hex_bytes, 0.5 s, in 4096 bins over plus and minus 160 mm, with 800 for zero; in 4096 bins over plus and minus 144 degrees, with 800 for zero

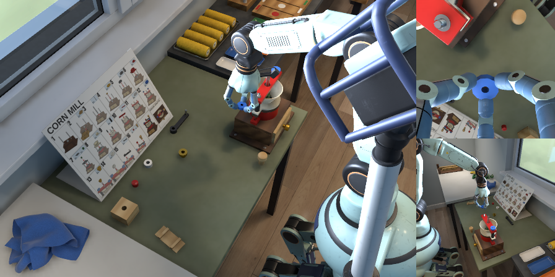R 107 960 901, -2 100 1, -32 0 -95, 23, tips 0 -20 146, 17 10 146, -16 10 146. Base. Camera 1190, 0 78 62, 100 0 0

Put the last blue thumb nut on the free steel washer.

9C04E872580480174DF1B800800800800800800800800800800800800
